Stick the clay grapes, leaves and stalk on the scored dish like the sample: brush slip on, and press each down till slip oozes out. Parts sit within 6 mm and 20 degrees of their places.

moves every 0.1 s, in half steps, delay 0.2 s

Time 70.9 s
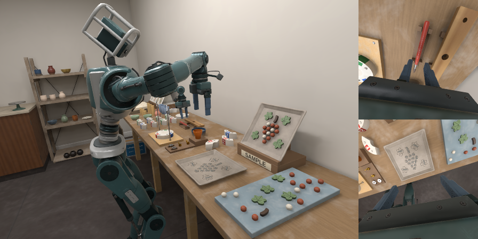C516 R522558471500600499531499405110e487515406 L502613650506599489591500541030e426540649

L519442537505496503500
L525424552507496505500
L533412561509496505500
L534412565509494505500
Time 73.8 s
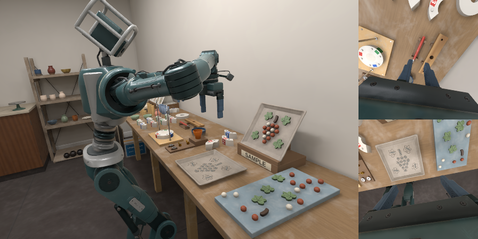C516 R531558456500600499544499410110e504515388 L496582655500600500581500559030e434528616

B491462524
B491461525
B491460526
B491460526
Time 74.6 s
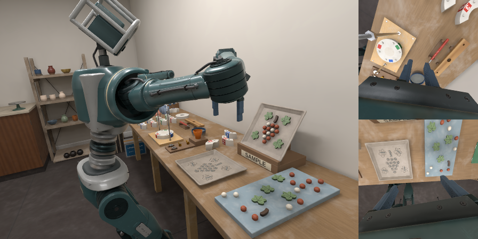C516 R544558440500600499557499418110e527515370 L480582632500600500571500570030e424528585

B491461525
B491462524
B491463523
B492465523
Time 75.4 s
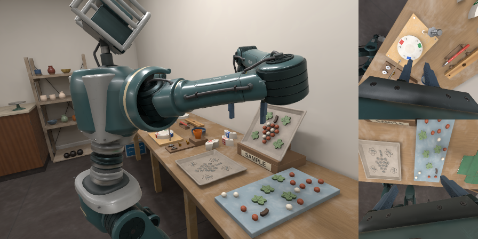C516 R558558428500600499568499427110e552515355 L467582609500600500560500580030e419528553

B494473517
B494476515
B494479513
B495482512
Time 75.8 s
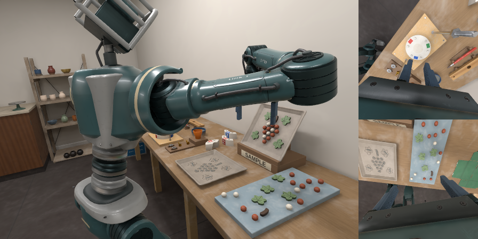C516 R564558423500600499572499430110e562515350 L464582599500600500556500583030e418528541

B496484511
B497487509
B498490506
B498493504
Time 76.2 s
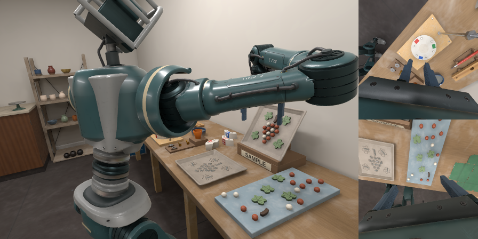C516 R568558421501600499574499433110e569515347 L461582593500600500553500585030e418528532

B499495503
hold
hold
hold
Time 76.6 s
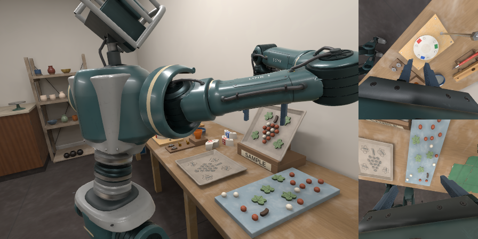C516 R569558420501600500575499434110e572515346 L461582591500600500552500585030e418528529

hold
hold
R502502500500500500460
R514512502500502500460
R531528505500506500460
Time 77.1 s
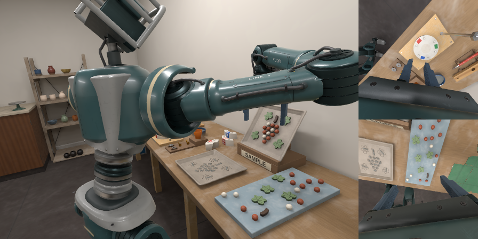C516 R569558420501600500575499434110e572515346 L461582591500600500552500585030e418528529

R555548511500512500460
R573566514500514500460
R586578515500516500460
R588580515502518500460
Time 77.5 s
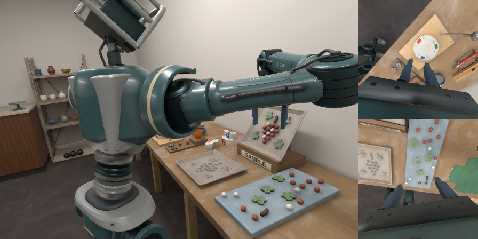C516 R576564421500600499572499430078e573517347 L461582591500600500552500585030e418528529

R590582515502518500500
R592582516502516498500
R592582516500516498500e515514552
R590582517500518498500e514516558
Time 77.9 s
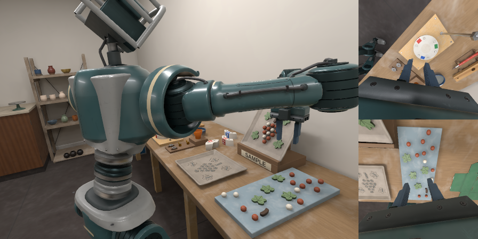C516 R594581424499600500562500422042e575521352 L461582591500600500552500585030e418528529

R590580517502518498500e513524565
R588582517502518500500e510532571
R584580516502516500500
R576572515502514498500
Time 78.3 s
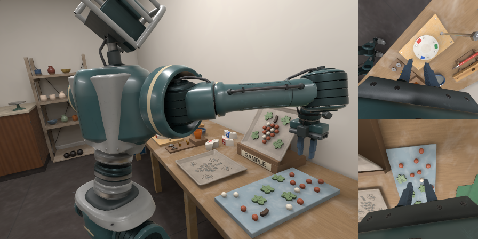C516 R614599427500600499552500415029e578525365 L461582591500600500552500585030e418528529

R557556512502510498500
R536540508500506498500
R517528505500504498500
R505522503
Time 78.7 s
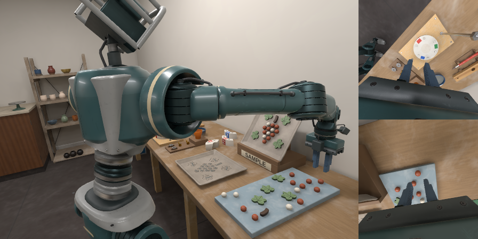C516 R629614429499600500543500410029e578534381 L461582591500600500552500585030e418528529

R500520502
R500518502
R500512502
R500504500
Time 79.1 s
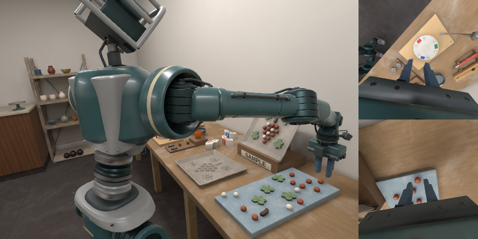C516 R631619430500600500541500409029e577538385 L461582591500600500552500585030e418528529

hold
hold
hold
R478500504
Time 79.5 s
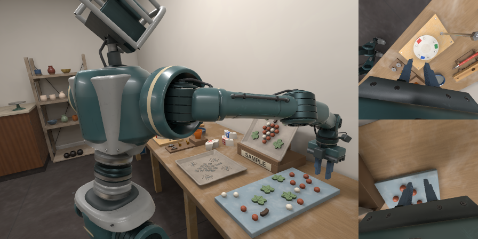C516 R631621430500600500542500409029e577539386 L461582591500600500552500585030e418528529

R456500506
R446502505
R450506505
R468520504
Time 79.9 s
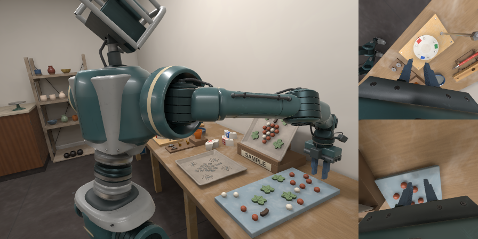C516 R627621431500600500542500409029e578537382 L461582591500600500552500585030e418528529

R486534502500500502496
R496532501
R500520500
R500510500
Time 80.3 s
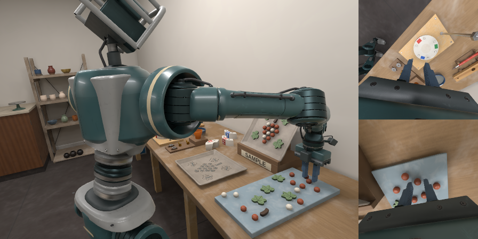C516 R620625431500600500542500409028e578537379 L461582591500600500552500585030e418528529

hold
hold
R500500500500500500492
hold
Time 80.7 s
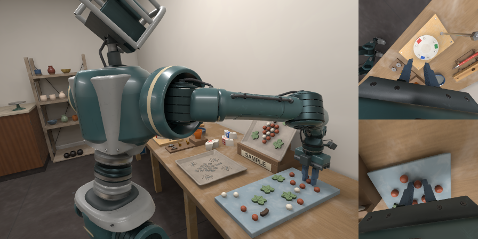C516 R620628431500600500542500409025e578539380 L461582591500600500552500585030e418528529

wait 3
R500500500500500500497
hold
hold
R500488500
R500472500
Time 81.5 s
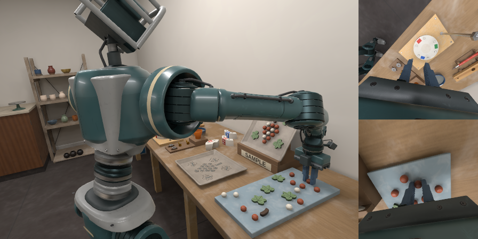C516 R620628431500600500541500409019e578539380 L461582591500600500552500585030e418528529

R500460500
R494456503
R466460514
R432468528
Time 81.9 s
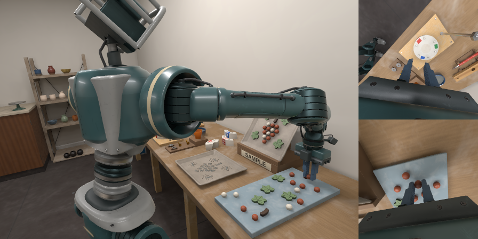C516 R620622432500600500541500409019e578536378 L461582591500600500552500585030e418528529

R405478539e500472490
R392486545e500476502
R386492546
R386496546
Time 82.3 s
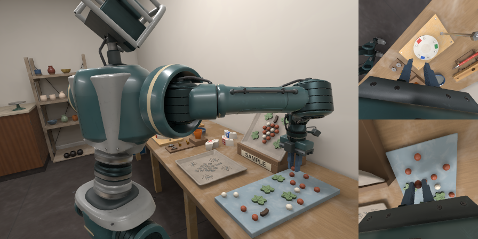C516 R604615438500600500541500409019e579531374 L461581591500600500552500585030e418528529

R386494546
R386496546
R387498548e496496556
R387500548498500502500e493498562
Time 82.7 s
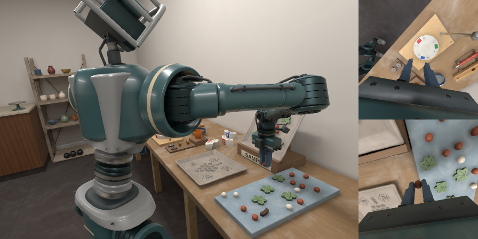C516 R580614448501600500542500409019e579529379 L461582591500600500552500585030e418528529

R388502546e488504569
R386504546e484506572
R388504546e477504579
R388504546e471510580
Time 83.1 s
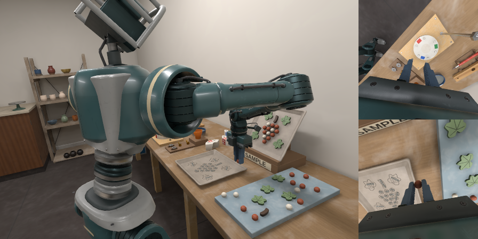C516 R555614459500600499542499409019e577529392 L461581591500600500552500585030e418528529

R386506546e464512583
R386512544
R394516545
R404518541
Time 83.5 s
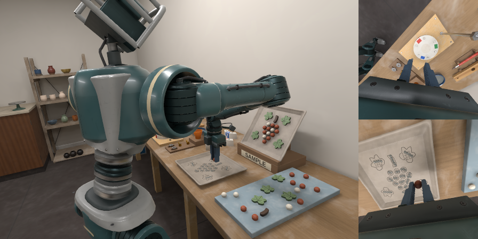C516 R531615469500600500542500409019e571531410 L461582591500600500552500585030e418528529

R430522529
R458522517
R481524507
R494524503
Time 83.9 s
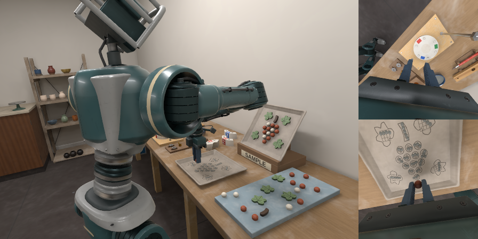C516 R513620477500600500541500409019e561536425 L461582591500600500552500585030e418528529

R500520500
R502518500
hold
hold
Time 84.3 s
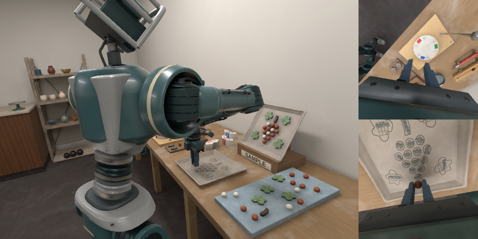C516 R512624477500600500541500409019e558539427 L461582591500600500552500585030e418528529

R500500500
hold
R500504500
R504518499
R506534499
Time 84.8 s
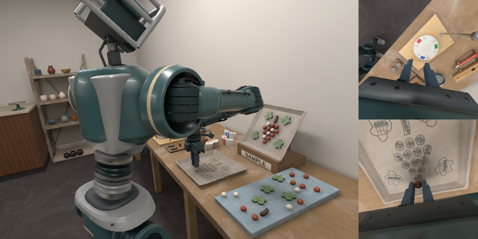C516 R512626477500600500541500409019e558540427 L461582591500600500552500585030e418528529

R504534497
R502524500
R500512500
R500506500
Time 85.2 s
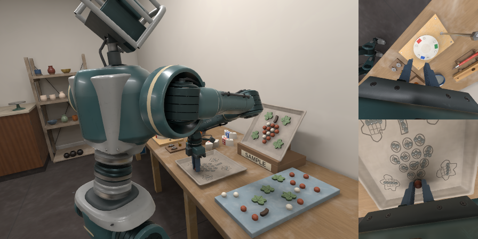C516 R513631477500600500542500409019e557543427 L461582591500600500552500585030e418528529

hold
hold
R500508500
hold
hold
